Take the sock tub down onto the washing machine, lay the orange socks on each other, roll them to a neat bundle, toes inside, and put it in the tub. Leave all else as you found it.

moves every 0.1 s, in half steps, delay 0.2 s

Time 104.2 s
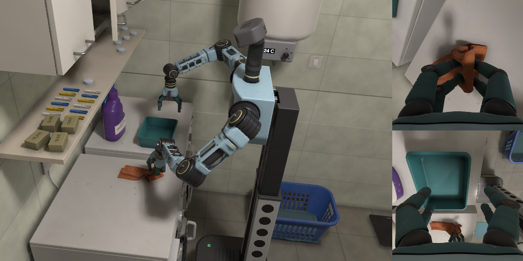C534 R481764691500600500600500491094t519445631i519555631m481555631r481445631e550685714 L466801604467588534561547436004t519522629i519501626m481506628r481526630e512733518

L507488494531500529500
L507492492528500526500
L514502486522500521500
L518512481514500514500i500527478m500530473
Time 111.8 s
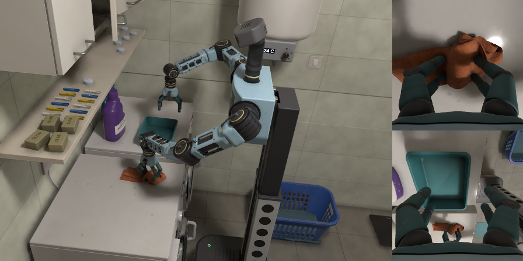C534 R481764691500600500600500491094t519445631i519555631m481555631r481445631e550685714 L462809600501600500590499455051t519536631i519469631m481469631r481534631e508728544

Lt500501500i500505500m500505500
Li500505500m500505500
Li500506500m500505500
Li500506500m500505500
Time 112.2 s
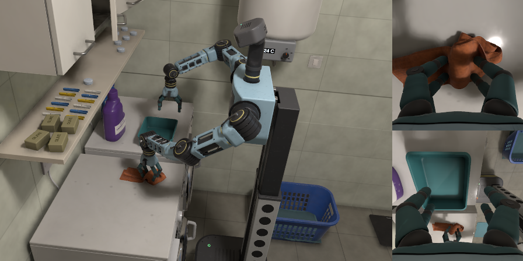C534 R481764691500600500600500491094t519445631i519555631m481555631r481445631e550685714 L462809600501600500590499455044t519536631i519475631m481475631r481534631e508728544

Li500506500m500505500
Li500506500m500505500
Li500506500m500505500
Li500506500m500506500
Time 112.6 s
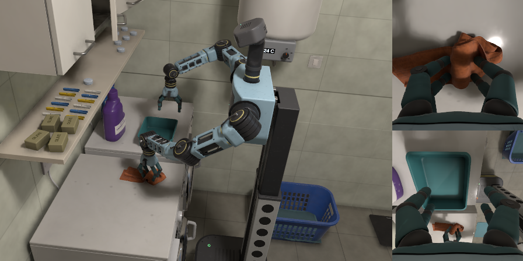C534 R481764691500600500600500491094t519445631i519555631m481555631r481445631e550685714 L462809600500600500590499455038t519536631i519481631m481480631r481534631e508728544

Li500506500m500506500
Li500506500m500506500
Li500506499m500506499
Li500506499m500506499
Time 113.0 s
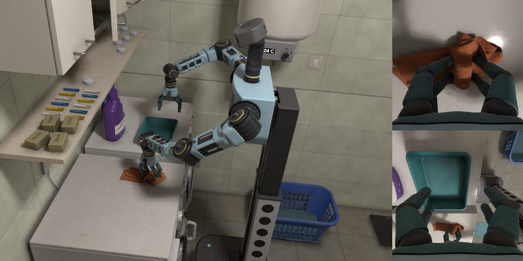C534 R481764691500600500600500491094t519445631i519555631m481555631r481445631e550685714 L462809600500600500590499455032t519536631i519487632m481486631r481534631e508728544

Li500506499m500506499
Li500505500m500505500
Li500505500m500505500
Li500505500m500505500
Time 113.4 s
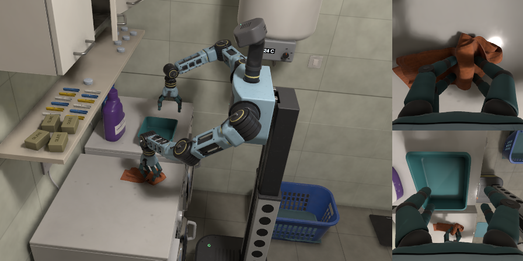C534 R481764691500600500600500491094t519445631i519555631m481555631r481445631e550685714 L462809600500600500590500456027t519536631i519493631m481491631r481534631e508728544

Li500506499m500506499
Lm500506499
Li500502499m500503499r500499500
Lt500489499i500515492m500515492r500483497
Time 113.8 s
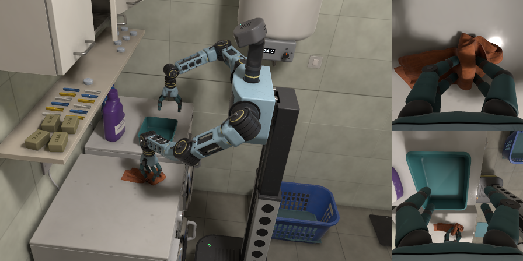C534 R481764691500600500600500491094t519445631i519555631m481555631r481445631e550685714 L462809600500600500590500456023t519536631i519497632m481495631r481535631e508728544

Lt500477495i500528480m500528481r500467490
Lt500468490i500536469m500536470r500456481
Lt500471490i500531473m500533472r500460481
L501504498i500530474m500532473r500460481
hold
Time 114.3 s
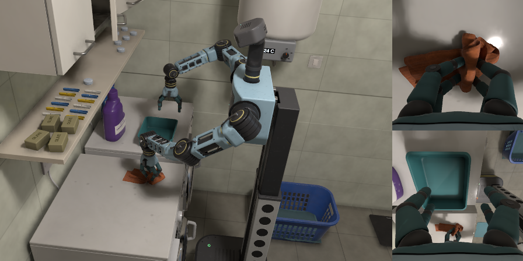C534 R481764691500600500600500491094t519445631i519555631m481555631r481445631e550685714 L462809600500600500590500456007t519529629i519506627m481503628r481527630e508728544

L498504499
hold
L498504499
L498504499t500473491
L497504501
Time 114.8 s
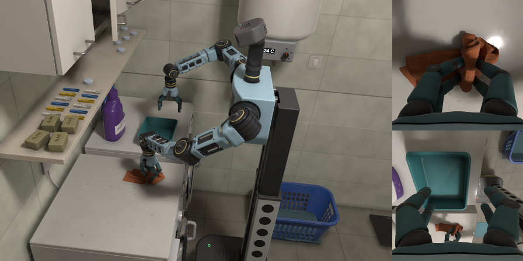C534 R481764691500600500600500491094t519445631i519555631m481555631r481445631e550685714 L462809600500600500590499456007t519528629i519506628m481503628r481527630e508728545

Lm500532472
L496504499
L496504499
hold
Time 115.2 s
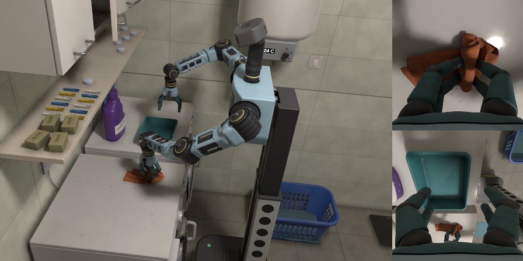C534 R481764691500600500600500491094t519445631i519555631m481555631r481445631e550685714 L461809600501600500590499456007t519528629i519505628m481504628r481527630e508728546

L498504499
L498504499
L496504499
L496504499
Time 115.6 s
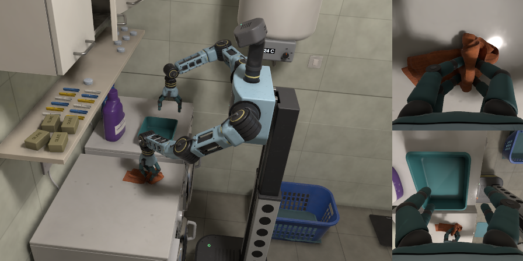C534 R481764691500600500600500491094t519445631i519555631m481555631r481445631e550685714 L461809600501600500590499456007t519528629i519505628m481504628r481527630e508727546

L497504501
L498504499
L498504499
L498504499
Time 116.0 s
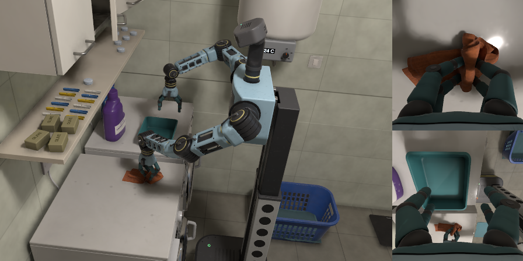C534 R481764691500600500600500491094t519445631i519555631m481555631r481445631e550685714 L460809601500600500590500456007t519528629i519505628m481504628r481527630e508727547

L498504499
L498504499
L498502499500500504500
L498498499505500510500
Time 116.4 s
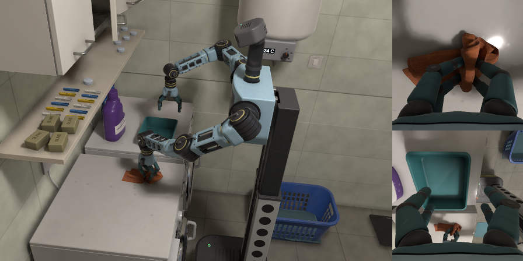C534 R481764691500600500600500491094t519445631i519555631m481555631r481445631e550685714 L459809601500600500590500456007t519528629i519505628m481504628r481527630e508726548

L499490497508500518500e496514449
L501480496513500527500
L503474497518500535500
L506468496521500538500i500531472
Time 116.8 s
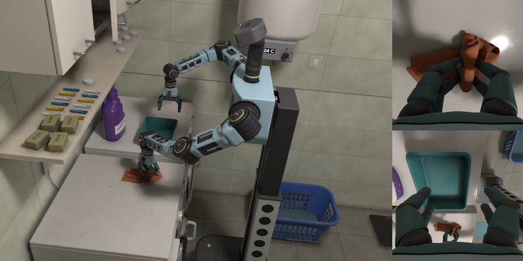C534 R481765691500600500600500491094t519445631i519555631m481555631r481445631e550685714 L458808602494600502589507456006t519527629i519505628m481504629r481527630e508727545

L506468496521500540500r500459481
L505470498521500540500m500533471
L507474498521502540500
L505478498521502540500r500460480
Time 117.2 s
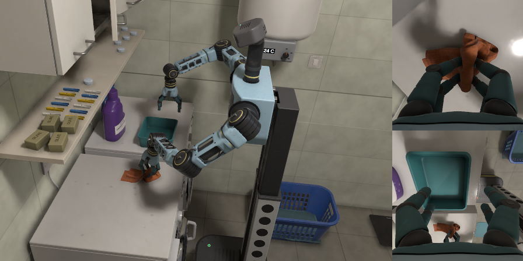C534 R481764691500600500600500491094t519445631i519555631m481555631r481445631e550685714 L458803601471595514585532458006t519527629i519504629m481503629r481526630e509731530

L505482498521500540500t500474490m500534470
L505484498521500540500
L507486498521500540500e531516465
L508488497520500538500i500533470
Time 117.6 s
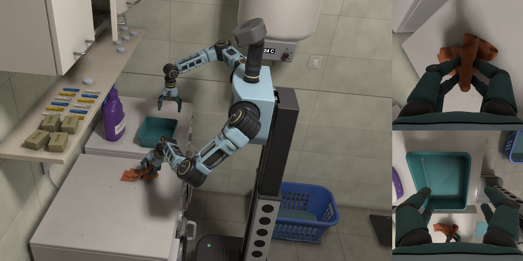C534 R481764691500600500600500491094t519445631i519555631m481555631r481445631e550685714 L458799602449583524574556463006t519526629i519503629m481502630r481526630e513734520

L513496494515502532500
L519508490511502521500
L527518487t500475491
L531526482r500460480
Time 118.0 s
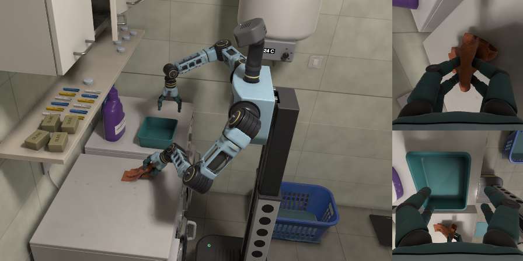C534 R481764691500600500600500491094t519445631i519555631m481555631r481445631e550685714 L459797601434567533560574470006t519525629i519503630m481502630r481526630e519737514

L533530483501500503500
L533532481
L530528484
L525522486
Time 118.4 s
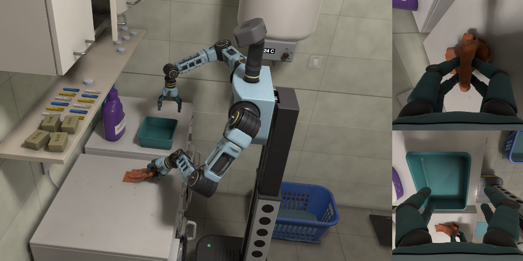C534 R481764691500600500600500491094t519445631i519555631m481555631r481445631e550685714 L464802599432565534558576471006t519525629i519503630m481502630r481525630e524740512

L517514489
hold
hold
hold
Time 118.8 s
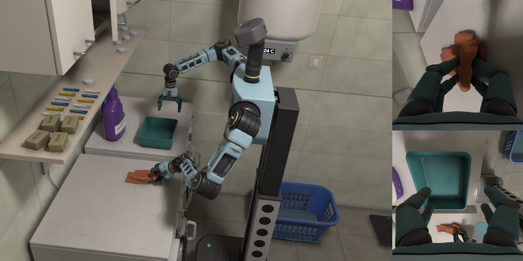C534 R481764691500600500600500491094t519445631i519555631m481555631r481445631e550685714 L468805597431564534558577471006t519525629i519503630m481502630r481525630e527741510

hold
L503500499
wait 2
L503496499t500478492i500530474m500531474r500463483
L503492497499500497500t500491498i500507492m500507492r500480494
L501484496498500495500t500508502i500472502m500473502r500504501
L504478495497500492500t500516502i500463502m500459501r500515501
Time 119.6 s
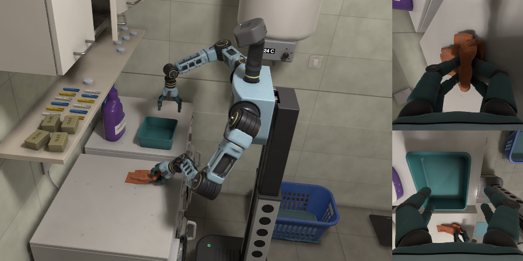C534 R481764691500600500600500491094t519445631i519555631m481555631r481445631e550685714 L468805597431565534558576471006t519525629i519502630m481502630r481526630e527741510

L511474494495500490500t500519502i500455500m500457499r500520501
L520472488491500484500t500512500i500469498m500470498
L525472486488500476500t500504500i500486499m500488499r500507500
L525468484484500470500i500497500m500498500r500501500e468476494
